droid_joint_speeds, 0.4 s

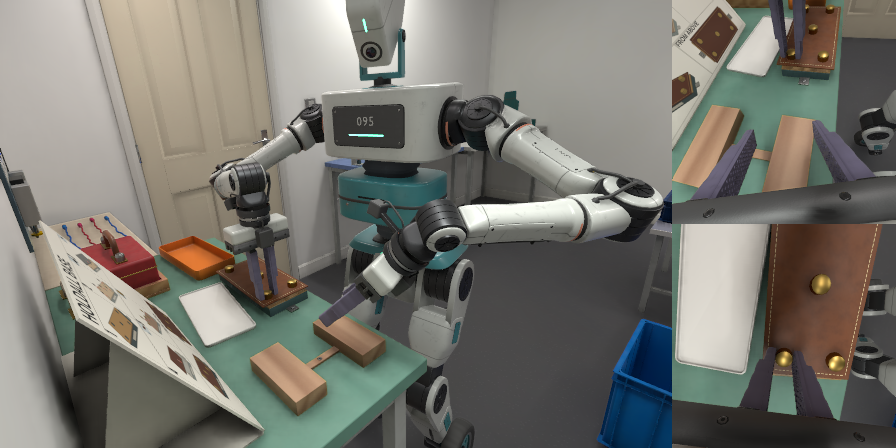R joints 62 25 -67 100 -113 103 171, 435 -86 866, 0 1 -100, -98 22 1, 23. L joints 42 60 -51 112 -83 58 -44, 433 126 902, 12 -70 -71, -99 -17 0, 76. Torso joints 366. Base. Camera 874 517 1281, -71 -62 -34, -63 77 -7

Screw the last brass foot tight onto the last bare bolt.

[0.01, 0.00, -0.01, 0.01, 0.01, 0.00, -0.07, 0.74, 0.00, 0.00, 0.00, 0.00, 0.00, 0.00, 0.00, 0.40, 0.000, 0.000, 0.000, 0.000]
